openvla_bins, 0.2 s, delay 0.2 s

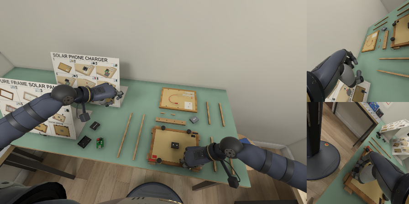R 166 291 591, 0 61 79, -100 1 -1, 15, tips 19 31 124, 21 63 125, 4 59 125, -10 41 62, -22 41 56. L -184 -5 624, 12 33 94, -83 55 -9, 10, tips 18 -29 106, 18 -65 107, 7 -43 74, -10 -40 66, -21 -39 59. Base. Camera 677, 0 -62 -79

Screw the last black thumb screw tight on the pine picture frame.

128 128 128 128 128 128 59 128 125 128 129 130 128 126 130 128 128 128 128 128 128 128 128 128 128 128 128 128 27 128 128 128 128 128 128 128 128 128 128 128 128 128 128 128 128 128 128
